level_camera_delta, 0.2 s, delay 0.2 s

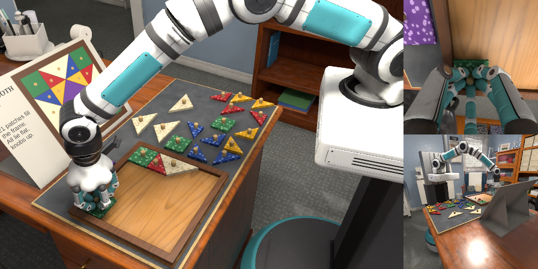R -257 647 544, -7 100 6, 14 7 -99, 19, tips 0 -19 147, 17 -5 147, 10 14 146, -10 14 147, -17 -6 147. Base. Camera 704, 0 63 78, 100 -1 0

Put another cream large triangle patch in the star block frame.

R508474518500499499508t500497500i504499500m503504501r497504500l496499500 B500500500
